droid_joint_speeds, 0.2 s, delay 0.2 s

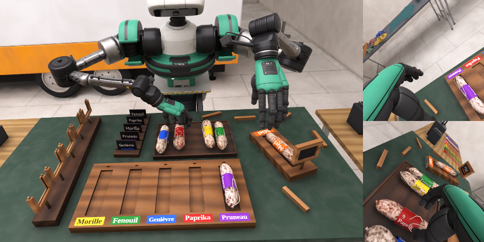R joints 87 55 -89 129 92 -48 -20, 343 -17 906, 1 8 -100, 2 100 8, 46, tips 15 16 124, 24 77 125, 6 77 125, -10 40 66, -22 39 59. L joints 90 47 -52 98 62 -94 39, 580 215 1110, 0 0 -100, -100 1 0, 96, tips 15 12 123, 21 -106 124, 4 -106 125, -13 -107 122, -28 -104 102. Torso joints 230. Base. Camera 1141 22 1485, -82 -2 -57, 1 100 -5

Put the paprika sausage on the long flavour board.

[0.00, 0.00, 0.00, 0.00, 0.00, 0.00, 0.00, 0.52, 0.000, 0.000, 0.000, 0.000, 0.000, 0.000, 0.000, 0.000, 0.000, 0.000, 0.000, 0.000, 0.000, 0.000, 0.000, 0.00, 0.00, 0.00, 0.00, 0.00, 0.00, 0.00, 0.00, 0.000, 0.000, 0.000, 0.000, 0.000, 0.000, 0.000, 0.000, 0.000, 0.000, 0.000, 0.000, 0.000, 0.000, 0.000, 0.000, 0.000, 0.000, 0.00]
